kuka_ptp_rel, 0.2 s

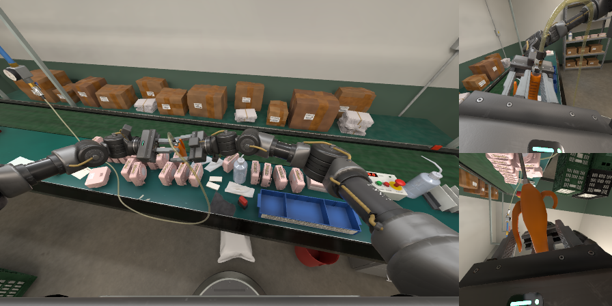R joints 69 8 -82 83 -19 5 46, 554 206 322, 9 97 -23, -94 1 -35, 78. L joints 69 58 -87 95 -3 52 46, 534 192 359, 0 -100 -1, -92 0 -38, 21. Torso joints 790. Base. Head 0 46. Camera 131 0 738, 70 0 -72, 0 -100 0

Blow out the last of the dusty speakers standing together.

R: PTP_REL {A1 -0.09, A2 0.19, A3 0.03, A4 0.45, A5 0.01, A6 -0.25, A7 0.01}
L: PTP_REL {A1 0.01, A2 0.03, A3 0.02, A4 0.10, A5 -0.03, A6 -0.07, A7 -0.01}
L: GRIP(7.1)
